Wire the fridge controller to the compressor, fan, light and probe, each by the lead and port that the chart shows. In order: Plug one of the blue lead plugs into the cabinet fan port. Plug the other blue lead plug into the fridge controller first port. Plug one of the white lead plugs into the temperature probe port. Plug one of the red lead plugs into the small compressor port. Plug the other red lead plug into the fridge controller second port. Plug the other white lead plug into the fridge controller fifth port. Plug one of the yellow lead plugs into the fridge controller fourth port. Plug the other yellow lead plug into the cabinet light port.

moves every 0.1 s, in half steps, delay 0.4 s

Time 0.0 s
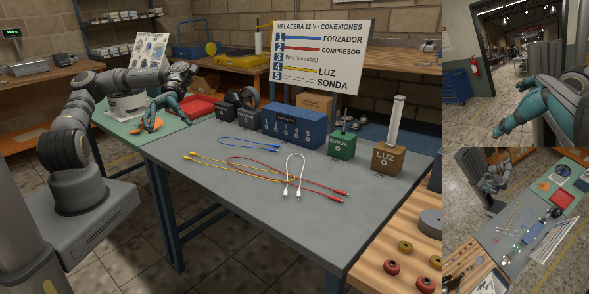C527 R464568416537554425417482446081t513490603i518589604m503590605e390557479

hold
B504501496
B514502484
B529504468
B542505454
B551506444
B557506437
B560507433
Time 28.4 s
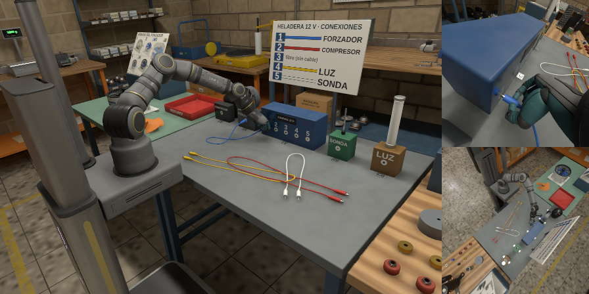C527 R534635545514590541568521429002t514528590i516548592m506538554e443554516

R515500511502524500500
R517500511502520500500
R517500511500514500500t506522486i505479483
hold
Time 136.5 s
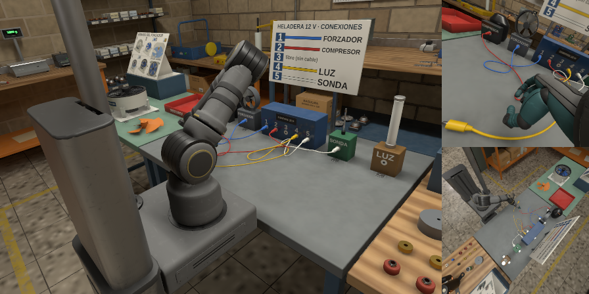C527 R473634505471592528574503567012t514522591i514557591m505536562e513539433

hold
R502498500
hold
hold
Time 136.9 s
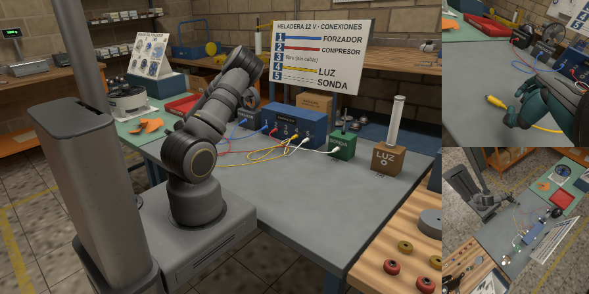C527 R460638503468592522557500582012t514522591i514557591m505536562e511542438

hold
R490512510
R477522517502500502500
R473528519
R482524513
R490520508
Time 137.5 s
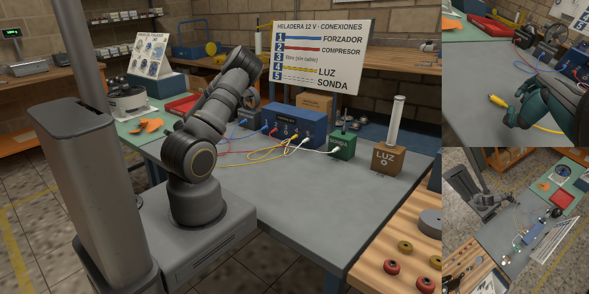C527 R460638503468592521556500583012t514522591i514557591m505536562e511542438

R496520504
hold
R500506500
hold
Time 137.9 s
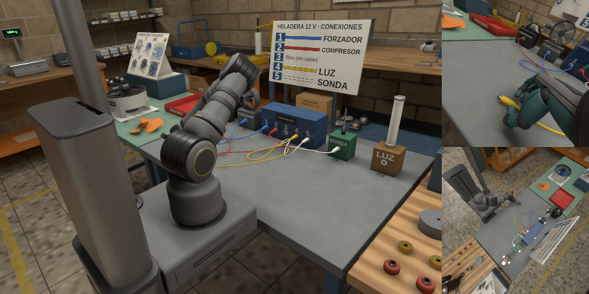C527 R456642506467592522556500583012t514522591i514557591m505536562e509547444

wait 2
Rt500504500i500495500
hold
Rt500504500
Rt500503500i501495500
Ri501495500
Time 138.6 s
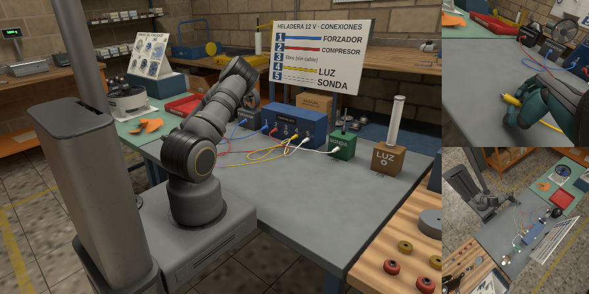C527 R455645507467592522556500583012t514522590i514556591m505536562e509550446

Rt500502500
Rt500499500i500499500
Rt500503499i500497498m500500499
Rt500506497i501494496m500500497
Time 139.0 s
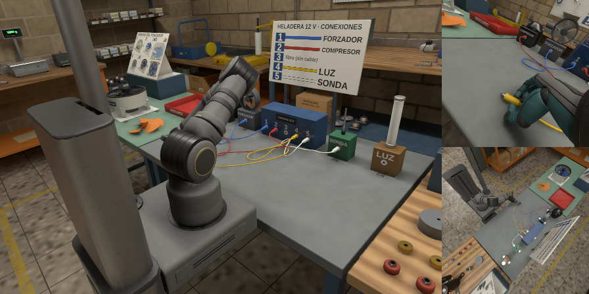C527 R455645507467592522556500583006t515526590i515551591m505536562e509550446

Rt500508496i501493495
R504492498t500506498i501494498m500500497
R506478498t500503500i500497500m500500497
R518468493500504500500
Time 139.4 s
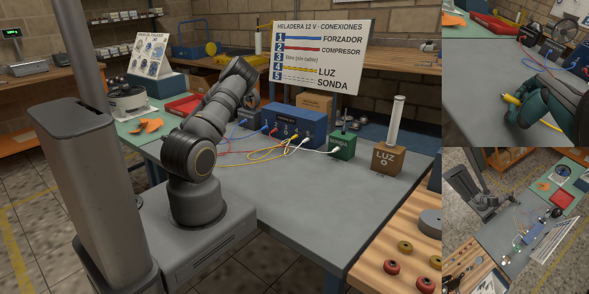C527 R455645507467592522556500583004t515526590i515549592m505536562e509550446

R537470485500512502500t501503499i501496498m500500497e517474469
R563474476500522502500t501505499i501495498e527472457
R587474469500530504500
R603474461500534504500m500501498
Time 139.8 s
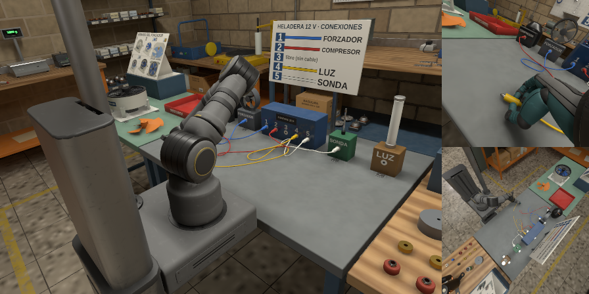C527 R455644507467592522556500583002t514527589i515548591m505536559e509549445

R609472458500536506500t501506497i501494497
R611474458498538506500i501493497e519460423
R611476458498538506500t501507496i502492496m500501499e513464424
R613482458498538504500t501508496i502492495e508468428
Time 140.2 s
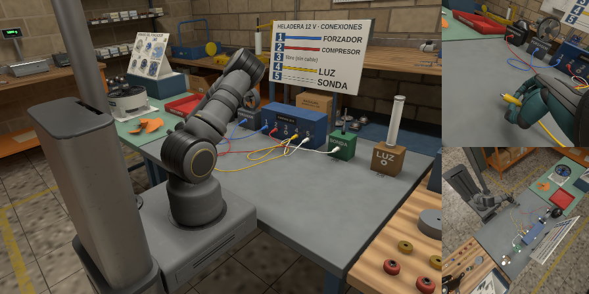C527 R465638503469591526565501576003t515527591i515548592m505536555e513543437

R613486458500538504500t500507497i501493496e500472432
R613490458498538504500t500506498e498476438
R613492458498538504500t500507497e496480444
R614496456498540504500t501504498i501496498e498484452
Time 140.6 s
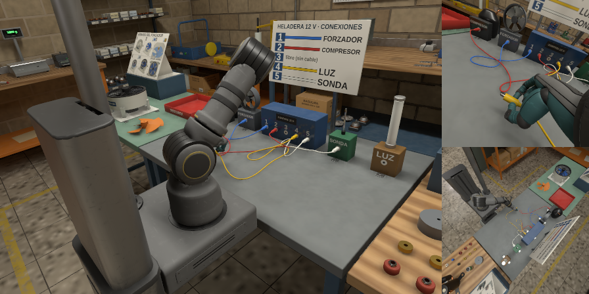C527 R486633496472590532581504558003t515527590i516548592m505537554e516535423

R613498458500538504500e499490458
R613500458500538504500e501494464
R615500458500538504500e501496468
R614500456498538506500e503500474
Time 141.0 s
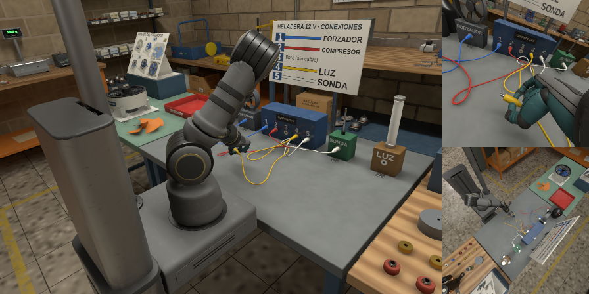C527 R507631488478590538593507537003t515527590i515547592m505538553e517531411

R613500458498538506500e505502478
R613500458498538504500e509506482
R615500458500538504500e512510486
R613500458500538504500e516514489
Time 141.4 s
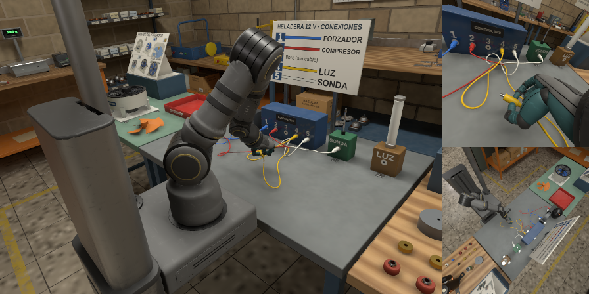C527 R528631481485589542599510513003t515527590i516548592m505538553e517529403

R613500458500538504500e520518491
R613502458498538504500e526524493
R613504460498538504500e530530493
R613506460498538504500t500505498
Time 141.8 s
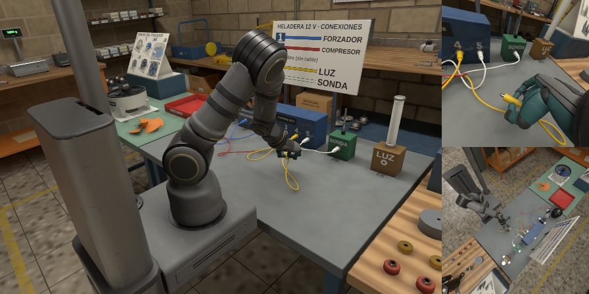C527 R550631473492589544598514489003t515527590i516548592m505538553e518530400

R613508460500538504500t501506498i501494497
R611508458500540504500t501507497i501493496
R611510458498538504500t501508497
R609510460498538504500t501509496i501492495
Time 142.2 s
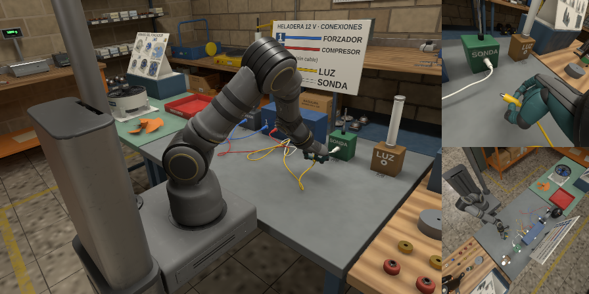C527 R571632465500590544592517465003t515527590i516548592m505538553e523534398

R605510462500536504500t501510496i501491495
R591510467500532504500
R571508474500524502500
R547504484500516500500
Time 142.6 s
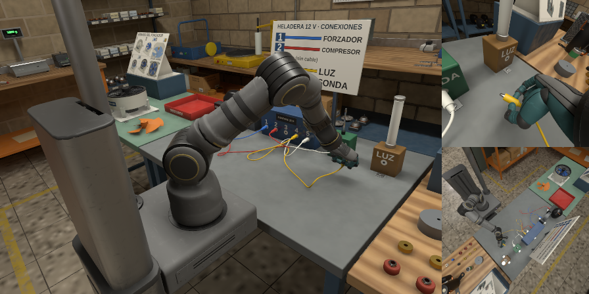C527 R590633459507590543582520446003t515527590i516547592m505538553e529542398

R524500493
Rt501508497i502492496
R504498500t500505498i501495498m500500499
Rt500504498
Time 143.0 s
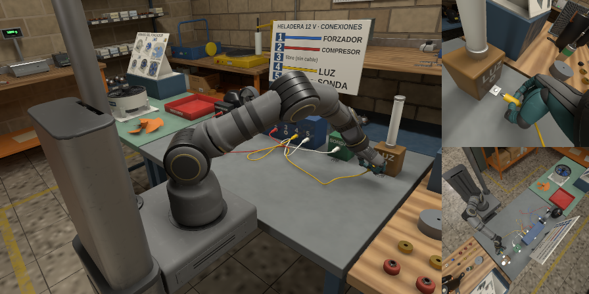C527 R610636451514591540566522428003t515528590i515547592m505538553e535552401

Rm500499500
R500500500m500500501
Ri501495497
hold
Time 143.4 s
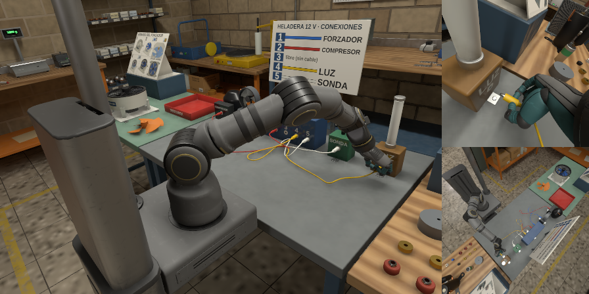C527 R613636450515591540564522426003t515528590i516548592m505538553e536554401

hold
R506498506498500500500
R514496512
R516496515498500500500
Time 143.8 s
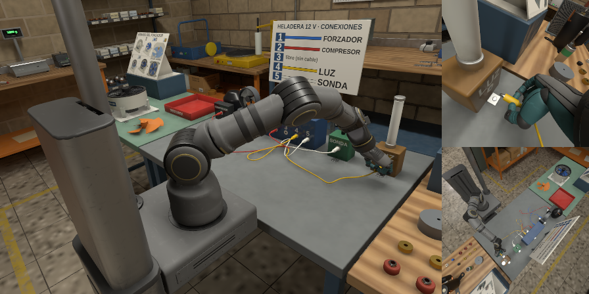C527 R614636450515590540564522426003t515527590i515548592m505538553e536555401

R516496515
R512496510498500500500
R510498508
R508500508
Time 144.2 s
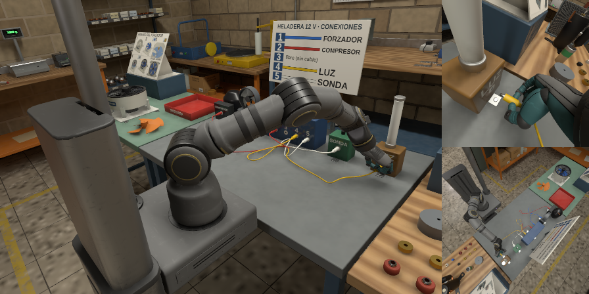C527 R615636451516591539564521426003t515527590i516548592m505538553e536556403

R508500506
R506498504
hold
Rt502506498
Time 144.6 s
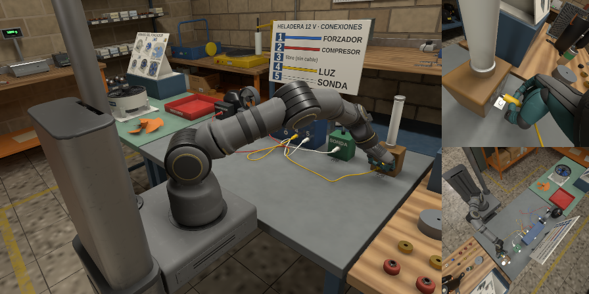C527 R617635453515591538564520426003t515527590i516548592m505538553e537558405

Rt502507498i501494497
Rt502508497i501493496m500500499
R502500502t502510495i502490494
R502500502500502500500t503517491i503485490m500499501
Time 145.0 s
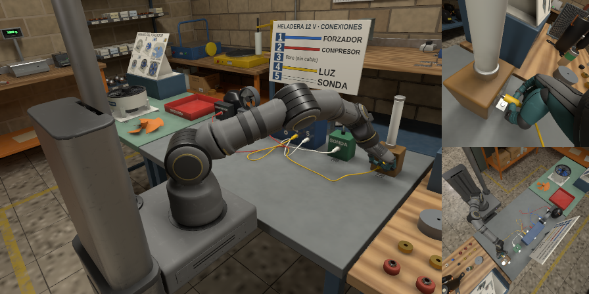C527 R618635454515591538564520425003t514527590i516548592m505538553e537559406

R504500504500506500500t503522487i504480485m500500501
R504500506500510500500
R506500508500514500500t504522486i504480485m500500499
R508500508500518500500
R510500510500522500500m500500499
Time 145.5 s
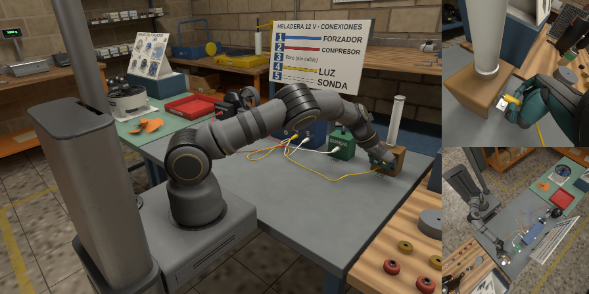C527 R618635454516591538563520425002t515528590i516547591m505538553e537559406

R510500510500524500500
R512500512500524498500
R514498512500518498500
R514500514500512500500
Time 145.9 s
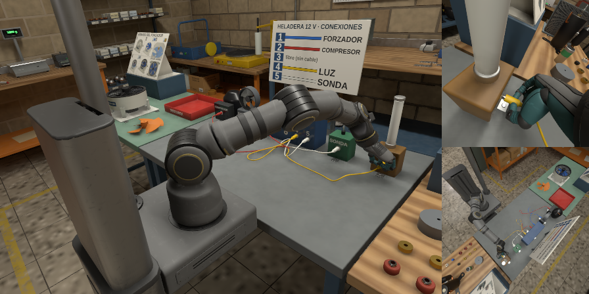C527 R619635455518591536557520420001t513528590i516547591m505538553e538561409

R510500510500506500500
R508500508500500500500
R506500504500486500500
R502500500500470500500
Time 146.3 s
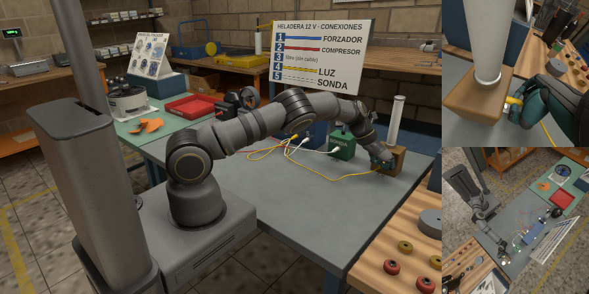C527 R620635456524591533545520413001t510529590i516547591m505538553e538565414

R498500496502462500500
R494500492502462500500
R494500494500474500500
Rt503520487i504481486
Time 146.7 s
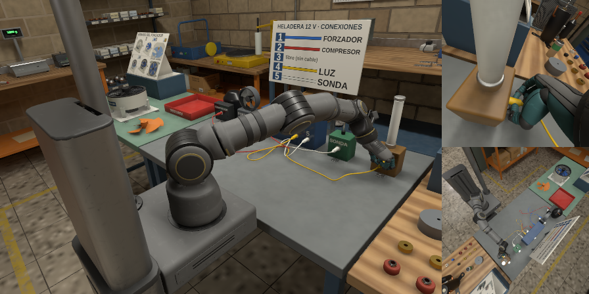C527 R620635456524591533544520412001t510529590i516547591m505538553e538566415

hold
Rt502521486i504480485
hold
Rt501517490i503484489
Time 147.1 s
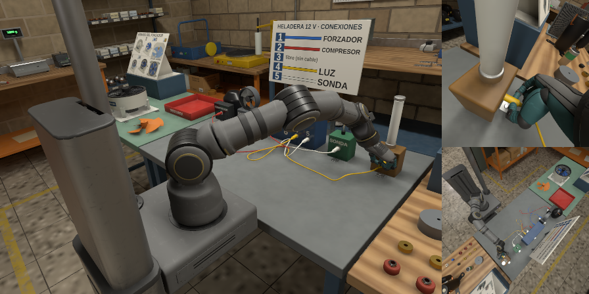C527 R619635456517591538562520424001t514529590i516547591m505538553e538561408

R498498498t500506497i501494497
Rt500499500i499500500
Rt500499500i500501500
R500500498t500498500i500502500
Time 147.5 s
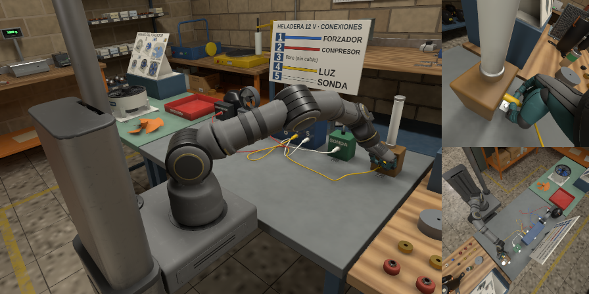C527 R619635456515591538564520426001t514529590i516547592m505538553e538560407

R500500498t500498499i500502499
Rt499495499i499506499m500500501
Rt500493500i499507500m500499505
Rt500496500m500498506
Rt501500500m500499506
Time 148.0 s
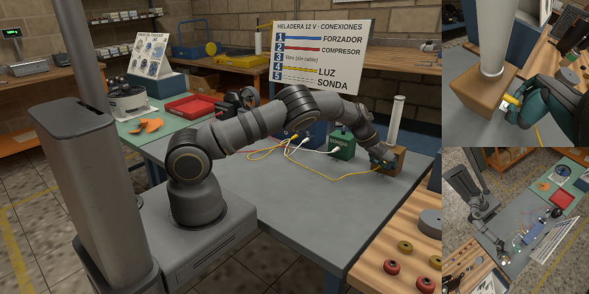C527 R619635455515591538564520426005t514526591i516549592m505538553e538560407

R498496500t500502500m500500505
R494478496
R486456488
R467442469504500498500m500500501
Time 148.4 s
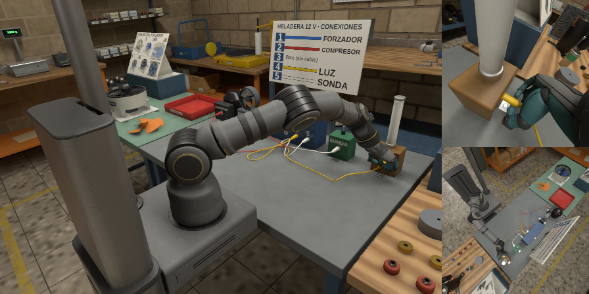C527 R619635455515591538564520426014t514520590i515556592m505536558e538560407

R448438452506500494500m500500501e462414433
R430442438508500490500
R424446433508500490500
R424450433508500492500
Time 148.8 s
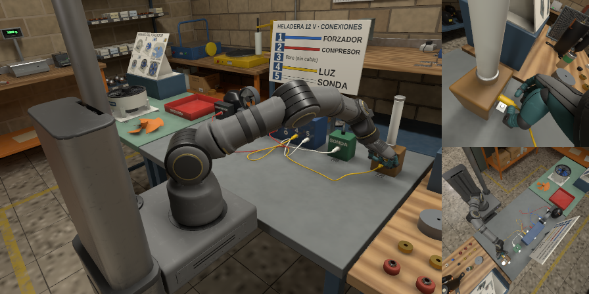C527 R617630454516591538564520426012t514522590i515557592m505537561e537557406

R430454438508500494500
R444462448506500494500
R457474461504500496500
R477486479
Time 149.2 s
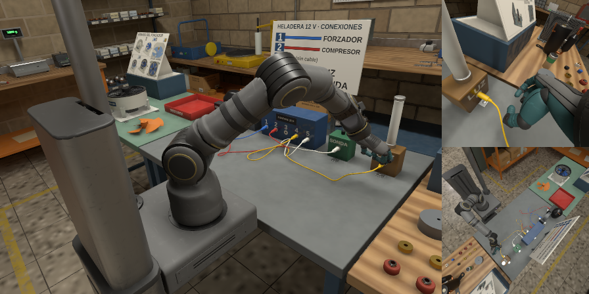C527 R605619443522588543565520427012t514522590i515557592m505536562e528540394

R490494492
hold
hold
hold
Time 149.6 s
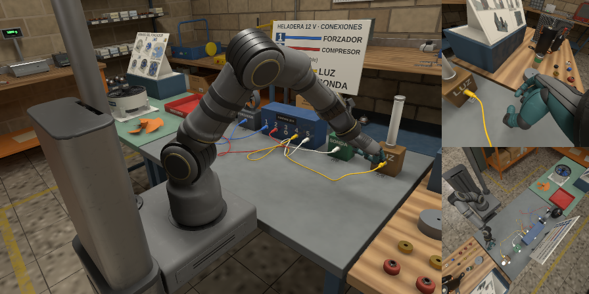C527 R596613434525585546566520428012t514522590i515557592m505536562e514528388

hold
hold
hold
hold
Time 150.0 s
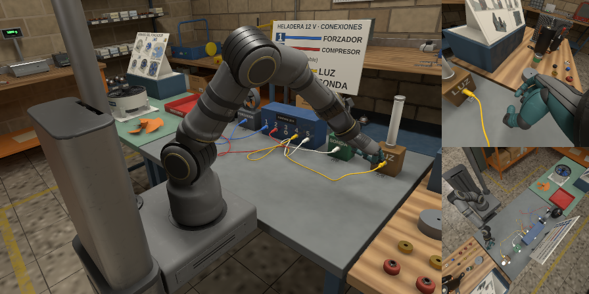C527 R595612433525585546566520428012t514522590i515557592m505536562e513527388

hold
hold
hold
hold
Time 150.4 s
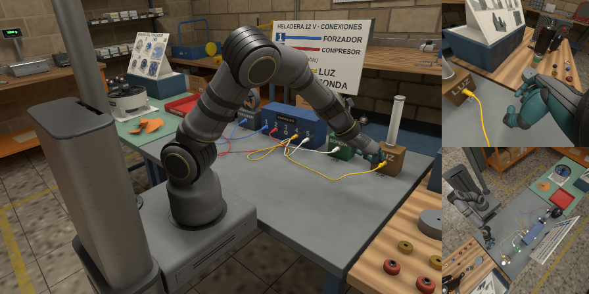C527 R595612433525585546566520428012t514522590i515557592m505536562e513527388

hold
hold
hold
hold
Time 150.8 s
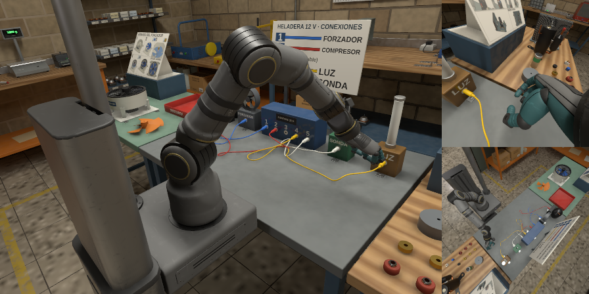C527 R595612433525585546566520428012t514522590i515557592m505536562e513527388

done
